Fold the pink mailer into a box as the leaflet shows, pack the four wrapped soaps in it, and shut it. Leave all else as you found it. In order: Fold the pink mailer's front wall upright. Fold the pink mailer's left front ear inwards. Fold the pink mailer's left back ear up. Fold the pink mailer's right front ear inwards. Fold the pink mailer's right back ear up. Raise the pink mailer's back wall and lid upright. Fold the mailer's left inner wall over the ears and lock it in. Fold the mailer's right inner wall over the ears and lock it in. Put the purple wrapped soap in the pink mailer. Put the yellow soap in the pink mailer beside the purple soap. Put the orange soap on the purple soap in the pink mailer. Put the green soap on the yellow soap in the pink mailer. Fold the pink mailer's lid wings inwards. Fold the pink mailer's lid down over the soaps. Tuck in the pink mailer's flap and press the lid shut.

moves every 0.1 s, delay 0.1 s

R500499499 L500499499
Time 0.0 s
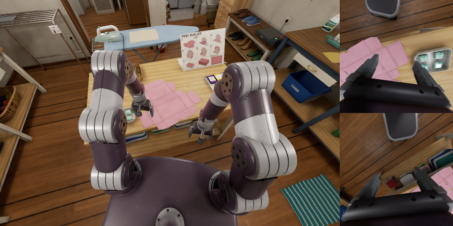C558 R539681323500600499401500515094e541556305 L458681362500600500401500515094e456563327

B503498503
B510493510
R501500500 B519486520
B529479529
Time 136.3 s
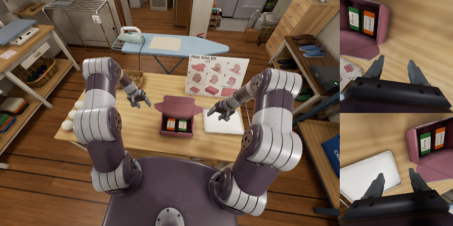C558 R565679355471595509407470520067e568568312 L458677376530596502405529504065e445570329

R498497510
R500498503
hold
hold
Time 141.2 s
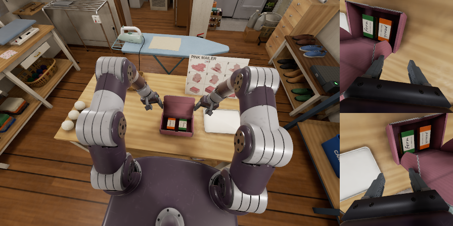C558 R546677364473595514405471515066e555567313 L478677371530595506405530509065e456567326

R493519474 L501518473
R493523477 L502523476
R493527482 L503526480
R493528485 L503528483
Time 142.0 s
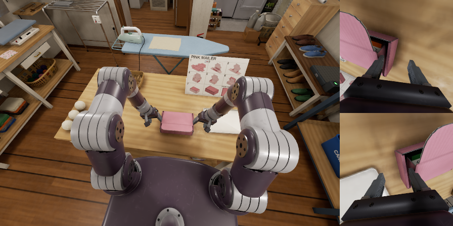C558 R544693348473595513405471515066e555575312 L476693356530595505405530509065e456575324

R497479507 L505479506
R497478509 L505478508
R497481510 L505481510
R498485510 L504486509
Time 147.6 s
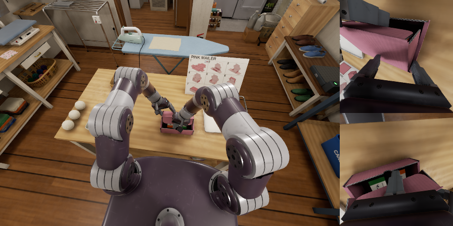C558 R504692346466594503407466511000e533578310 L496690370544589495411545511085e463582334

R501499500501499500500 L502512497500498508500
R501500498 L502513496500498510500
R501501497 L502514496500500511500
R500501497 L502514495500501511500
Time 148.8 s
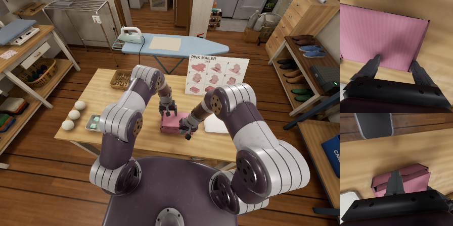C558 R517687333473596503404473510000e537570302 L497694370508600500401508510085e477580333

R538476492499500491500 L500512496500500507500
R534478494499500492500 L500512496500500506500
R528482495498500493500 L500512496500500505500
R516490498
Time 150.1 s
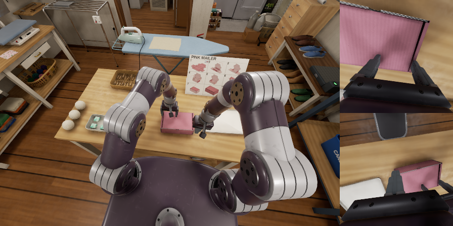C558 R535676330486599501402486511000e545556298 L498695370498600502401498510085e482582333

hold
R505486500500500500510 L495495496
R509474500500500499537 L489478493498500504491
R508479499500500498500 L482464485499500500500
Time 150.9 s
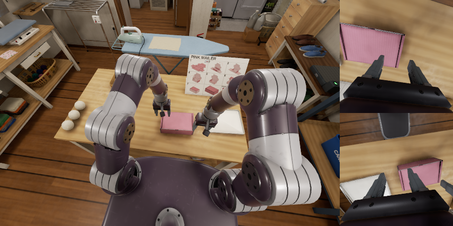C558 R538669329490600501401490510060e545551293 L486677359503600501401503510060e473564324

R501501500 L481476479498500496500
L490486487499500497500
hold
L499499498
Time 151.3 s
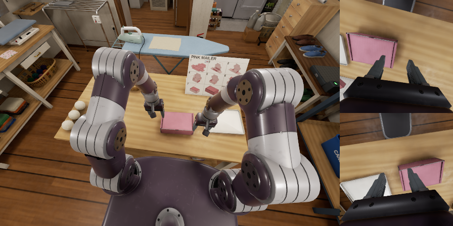C558 R539670329491600501401491510060e545552294 L480669352509600499401509510060e465554315

R500500499
hold
hold
R499499498
R499499496
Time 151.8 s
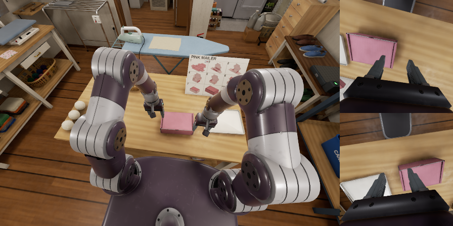C558 R539670329491600501401491510060e545552293 L480669352509600499401509510060e464554315

hold
hold
hold
hold
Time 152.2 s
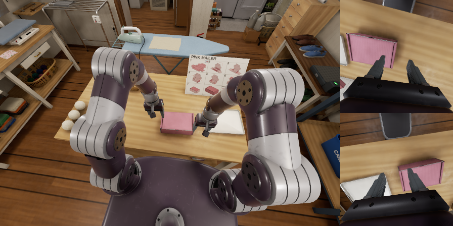C558 R538670328491600501401491510060e545551293 L480669352509600499401509510060e464554315

hold
hold
hold
hold
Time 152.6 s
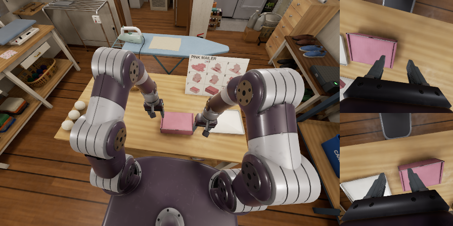C558 R538670328491600501401491510060e545551293 L480669352509600499401509510060e464554315

hold
hold
hold
hold
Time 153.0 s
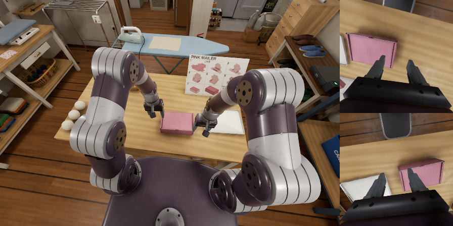C558 R538670328491600501401491510060e545551293 L480669352509600499401509510060e464554315

done
